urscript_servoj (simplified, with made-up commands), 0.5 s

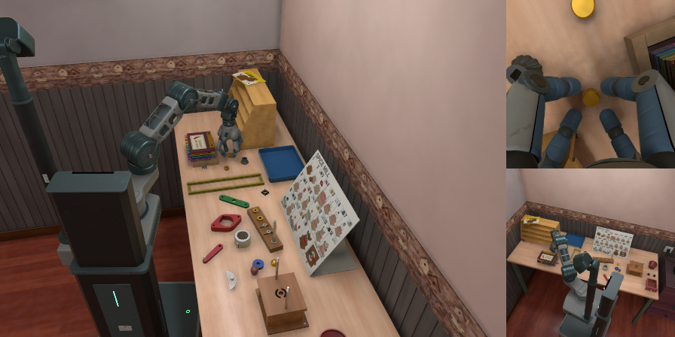R joints 14 28 52 74 0 55 -76, 577 -365 28, 0 0 -100, 83 56 0, 40, tips 0 -29 158, 30 0 157, 0 30 158, -29 0 157. Torso joints 581. Base. Camera -1056 -432 1184, 79 -2 -61, -2 -100 1
servoj([0.2464, 0.4882, 0.9025, 1.2881, 0.0076, 0.9521, -1.3349])
rq_move(191)
set_thumb([0.000, -0.029, 0.158])
set_index([0.030, 0.000, 0.157])
set_middle([0.000, 0.030, 0.158])
set_ring([-0.029, 0.000, 0.157])
set_torso([0.581])
set_base([0.000, 0.000, 0.0000])

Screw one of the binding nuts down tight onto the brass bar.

servoj([0.2510, 0.4781, 0.9437, 1.2726, 0.0068, 0.9247, -1.3280])
rq_move(194)
set_thumb([0.000, -0.027, 0.158])
set_index([0.027, 0.000, 0.157])
set_middle([0.000, 0.027, 0.157])
set_ring([-0.027, 0.000, 0.157])
